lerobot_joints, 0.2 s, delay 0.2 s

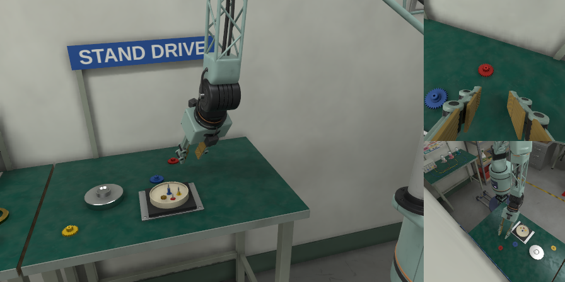R joints -57 47 127 -131 34 -7, 563 547 67, 61 15 -78, 23 -97 0, 52. Torso joints 153. Base. Camera -438 713 585, 88 -21 -42, -25 -97 -4
{"j1.pos": -56.5, "j2.pos": 46.6, "j3.pos": 127.5, "j4.pos": -131.3, "j5.pos": 34.4, "j6.pos": -7.1, "grip.pos": 29, "t1.pos": 152.9, "forward.pos": 0.0, "left.pos": 0.0, "turn_left.pos": 0.0}

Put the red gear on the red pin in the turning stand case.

{"j1.pos": -55.3, "j2.pos": 48.4, "j3.pos": 119.8, "j4.pos": -121.3, "j5.pos": 31.8, "j6.pos": -15.7, "grip.pos": 29, "t1.pos": 152.8, "forward.pos": 0.0, "left.pos": 0.2, "turn_left.pos": 0.0}
